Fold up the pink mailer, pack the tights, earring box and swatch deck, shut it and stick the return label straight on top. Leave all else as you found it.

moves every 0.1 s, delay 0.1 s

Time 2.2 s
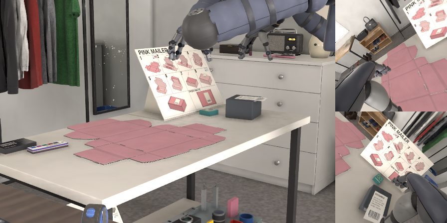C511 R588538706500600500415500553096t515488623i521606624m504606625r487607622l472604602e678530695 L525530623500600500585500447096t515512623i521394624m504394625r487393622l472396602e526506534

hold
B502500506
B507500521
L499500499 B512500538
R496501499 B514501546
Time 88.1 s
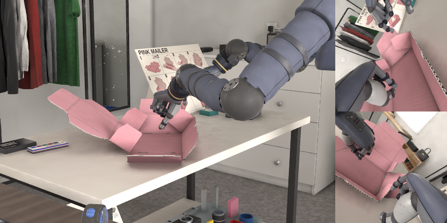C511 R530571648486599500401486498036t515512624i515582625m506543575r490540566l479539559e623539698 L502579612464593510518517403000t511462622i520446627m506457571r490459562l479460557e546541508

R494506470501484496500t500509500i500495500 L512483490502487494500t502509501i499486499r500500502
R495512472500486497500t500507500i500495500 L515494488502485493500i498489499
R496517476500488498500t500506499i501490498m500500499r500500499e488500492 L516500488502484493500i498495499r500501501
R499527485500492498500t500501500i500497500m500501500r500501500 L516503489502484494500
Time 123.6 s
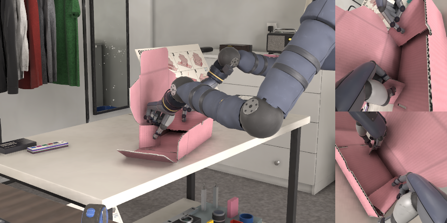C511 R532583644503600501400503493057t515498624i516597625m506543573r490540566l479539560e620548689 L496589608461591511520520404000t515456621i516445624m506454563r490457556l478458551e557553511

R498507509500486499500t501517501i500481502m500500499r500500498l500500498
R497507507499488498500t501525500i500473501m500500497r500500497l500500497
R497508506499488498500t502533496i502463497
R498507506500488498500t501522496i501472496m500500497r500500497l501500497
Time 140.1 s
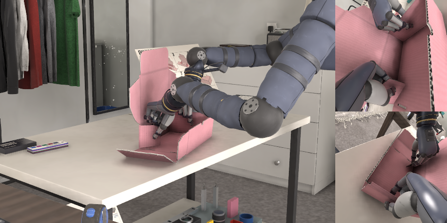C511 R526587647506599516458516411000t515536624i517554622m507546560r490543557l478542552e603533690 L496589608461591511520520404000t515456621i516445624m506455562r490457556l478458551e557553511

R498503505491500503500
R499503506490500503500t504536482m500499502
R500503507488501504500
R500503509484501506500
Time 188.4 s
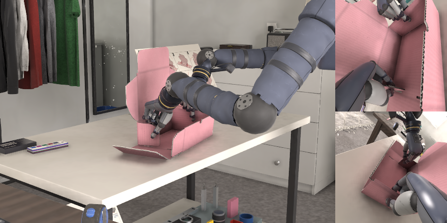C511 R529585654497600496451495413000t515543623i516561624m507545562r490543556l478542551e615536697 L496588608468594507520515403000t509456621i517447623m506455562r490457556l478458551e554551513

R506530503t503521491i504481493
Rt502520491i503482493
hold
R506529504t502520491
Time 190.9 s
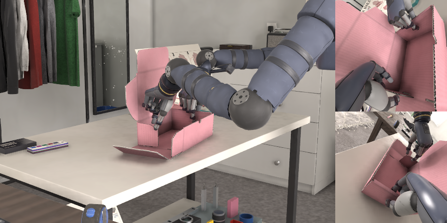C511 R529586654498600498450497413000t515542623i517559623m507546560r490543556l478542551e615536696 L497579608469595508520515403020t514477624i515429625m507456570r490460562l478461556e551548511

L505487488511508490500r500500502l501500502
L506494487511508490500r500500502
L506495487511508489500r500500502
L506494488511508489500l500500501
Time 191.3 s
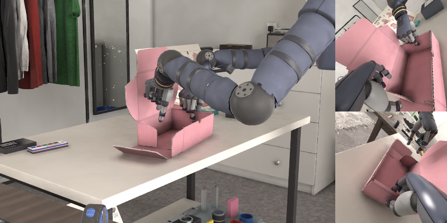C511 R529586654498600498450497413000t515542623i517559623m507546560r490543556l478542551e615536696 L500569603482595524512526404038t514490624i515417625m507456573r490460564l479461558e551543502

L505495488511508489500r500500501
L505495488511508490500
L506495488511508490500
L505496491509507492500
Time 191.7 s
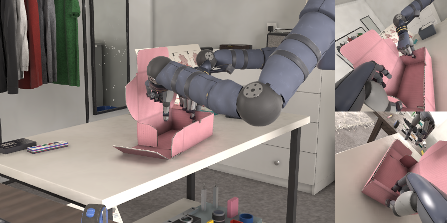C511 R529586654498600498450497413000t515542623i517559623m507546560r490543556l478542551e615536696 L505566597502591542506542410040t515491624i515416625m507456574r490460566l479461559e554543498

hold
L498501501501501498500
hold
hold
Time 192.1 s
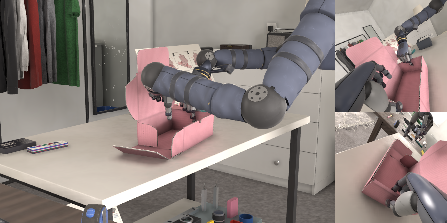C511 R529586654498600498450497413000t515542623i517559623m507546560r490543556l478542551e615536696 L507564595511586550503550413040t515491624i515416625m507456574r490460566l479461559e556544497

L517509492
L533519483
L528532485
L510539493
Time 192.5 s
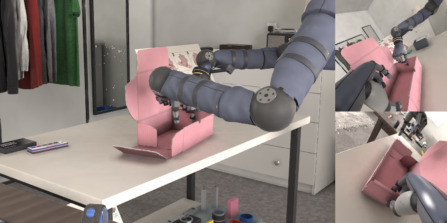C511 R529586654498600498450497413000t515542623i517559623m507546560r490543556l478542551e615536696 L514568591512586549503549413040t514491624i515416625m507456574r490460566l479461559e562545492

L489530503
L475514510
L471504517
L475502522
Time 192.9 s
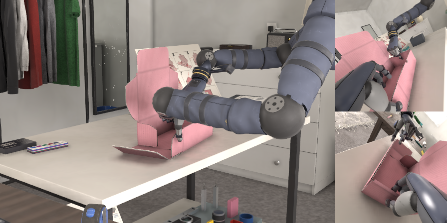C511 R529586654498600498450497413000t515542623i517559623m507546560r490543556l478542551e615536696 L514579590512586550503550413040t514491624i515416625m507456574r490460566l479461559e564549495

L482502527
L490502531t499499500
L499501532t499498500
L508501530
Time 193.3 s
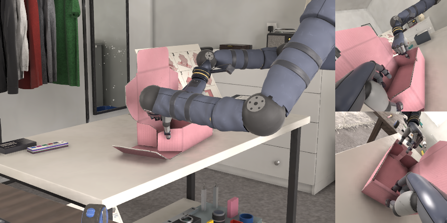C511 R529586654498600498450497413000t515542623i517559623m507546560r490543556l478542551e615536696 L506579600512586550503549413041t516492624i515416625m507456574r490460566l479461559e557550506

L517501526
L523502520t499497500
L525502512t500496500
L523501506t501497501
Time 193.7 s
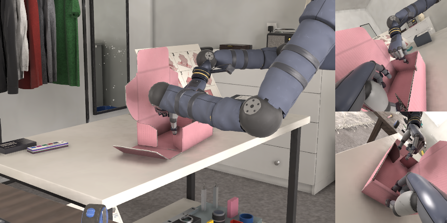C511 R529586654498600498450497413000t515542623i517559623m507546560r490543556l478542551e615536696 L511579611512586549503549413041t514492624i515416625m507456574r490460566l479461559e558553510

L513501502t502497501
L501499500
R504520501 L484487497t503499500
L468475492499499500500t503500500
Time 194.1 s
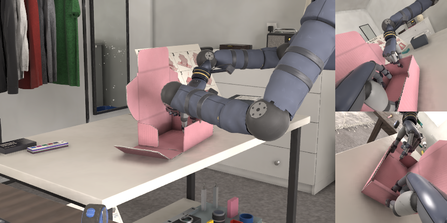C511 R529586654498600498450497413000t515542623i517559623m507546560r490543556l478542551e615536696 L519579613512586549503549413037t513489625i515416625m507456574r490460566l479461559e560553508

L462479479497499502500t502501500e480481492
L463490466495498503500t500502500
L465497460494498503500
L467500459494498503500
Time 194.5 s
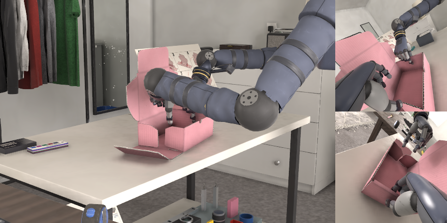C511 R529586654498600498451497413000t515542623i517559623m507546560r490543556l478542551e615536696 L505570604508588546503546411038t516489625i515416625m507456574r490460566l479461559e554547505

L467500459493498504500
L466502460493498504500
L466508462493498504500
L466517466494498503500
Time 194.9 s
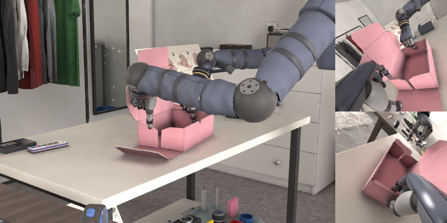C511 R529586654498600498450497413000t515542623i517559623m507546560r490543556l478542551e615536696 L493569587503592539504539408039t515490625i515416625m507456574r490460566l479461559e551541499

L469531477495499501500
L475539487496500500500
L485528496497500500500
L494511500
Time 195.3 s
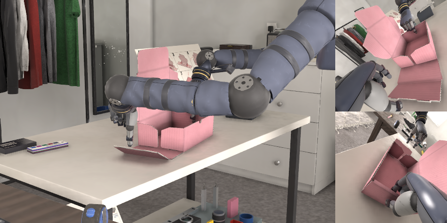C511 R529586654498600498450497413000t515542623i517559623m507546560r490543556l478542551e615536696 L479581573499595532504532405039t515490625i515416625m507456574r490460566l479461559e548540503

L498503501
hold
L499504503
L504518508501499500500
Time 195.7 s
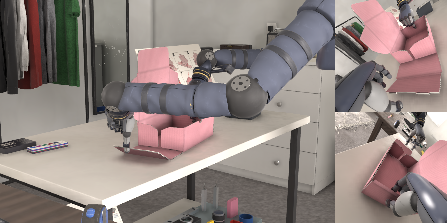C511 R529586654498600498450497413000t515542623i517559623m507546560r490543556l478542551e615536696 L478583573499595531504531405039t515490625i515416625m507456574r490460566l479461559e547540504

L509530514502499500500
L513520521505500500500
L513500525507500500500e509509501
L510483523506500500500e505502495
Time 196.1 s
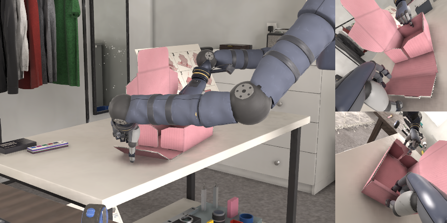C511 R529586654498600498451497413000t515542623i517559623m507546560r490543556l478542551e615536696 L482591578498594534505534406039t515490625i515416625m507456574r490460566l479461559e550545506

L508473519503500500500
L507468518
L507468519
L508470522t500500499
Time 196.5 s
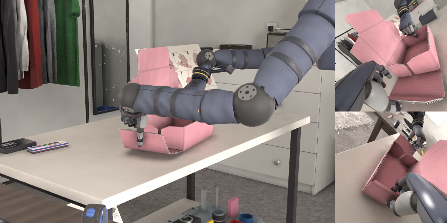C511 R529586654498600498450497413000t515542623i517559623m507546560r490543556l478542551e615536696 L487580587498592539505540408039t515491625i515416625m507456574r490460566l479461559e551544504

L510474526
L512479529
L513483532
L514488534t501497500
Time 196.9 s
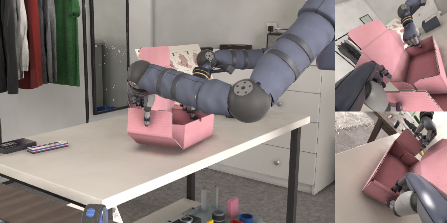C511 R529586654498600498450497413000t515542623i517559623m507546560r490543556l478542551e615536697 L492568597498592539505539408042t514493624i515416625m507456574r490460566l479461559e549542504

L515493535
L515499536t502496501
L514500533
L504487514496501500500
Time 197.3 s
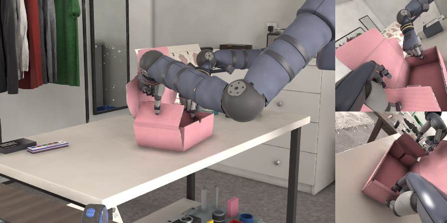C511 R529586654498600498450497413000t515542623i517559623m507546560r490543556l478542551e615536696 L499564611498592539505539408041t514492624i515416625m507456574r490460566l479461559e547544511

L494473494493504500500
L491477486492508500500
L493490487492513500500t501499500
L495498490493515500500t501500500
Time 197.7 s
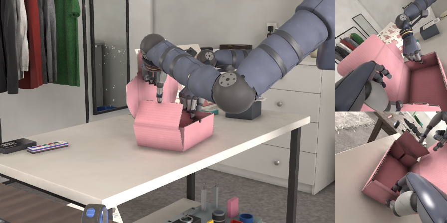C511 R529586654498600498450497413000t515542623i517559623m507546560r490543556l478542551e615536696 L500555612499595532499532405038t515489625i515416625m507456574r490460566l479461559e542538513

L495501489494514499500t499505500i500496500
L492507473497506499500t499508500i500494500
L488513456501496500500
L488516447504492499500
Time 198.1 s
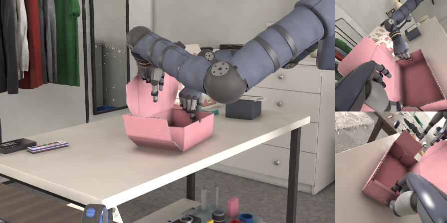C511 R529586654498600498451497413000t515542623i517559623m507546560r490543556l478542551e615536696 L498555604504597524482524405043t515493625i515413625m507456574r490460566l479461559e538534513

L488516446504491499500
L487516448503491499500e522496460
L487516449503492499500
L487516448503492500500
